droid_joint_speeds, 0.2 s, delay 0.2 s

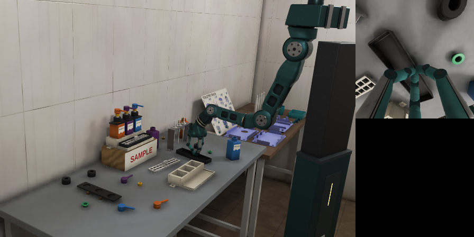R joints -21 11 83 16 -57 155, 474 178 22, 0 0 -100, -74 -67 0, 0, tips 0 -6 151, 9 5 152, -6 3 152. Torso joints 811. Base. Camera -847 1335 702, 76 -59 -28, -60 -80 6

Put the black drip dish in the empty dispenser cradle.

[0.00, -0.01, 0.19, -0.03, -0.18, 0.06, 0.75, 0.000, 0.000, 0.000, 0.000, 0.000, 0.000, 0.000, 0.000, 0.000, 0.000, 0.000, 0.000, 0.00]
